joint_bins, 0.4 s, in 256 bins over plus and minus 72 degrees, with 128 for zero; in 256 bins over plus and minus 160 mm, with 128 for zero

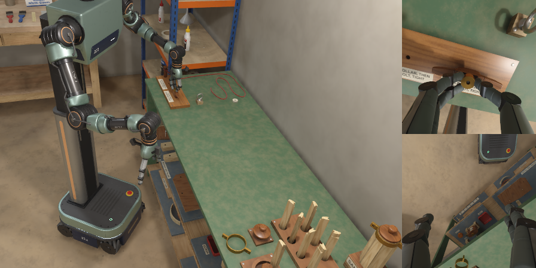R joints 25 20 86 19 -111 -91, 530 -365 189, 0 0 -100, 0 100 0, 126, tips 0 -75 146, 12 74 147, -12 74 147. L joints -25 49 108 45 -77 156, 313 429 73, 0 0 -100, 79 -61 0, 16, tips 0 17 145, 12 -17 147, -12 -16 146. Torso joints 931. Base. Camera 1008 -1326 1246, -22 75 -62, 93 34 9

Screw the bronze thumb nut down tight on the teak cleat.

128 128 128 128 128 128 255 128 128 128 128 128 128 128 128 128 128 128 128 128 128 43 2 128 129 128 128 128 128 128 128 128 128 128 128 128
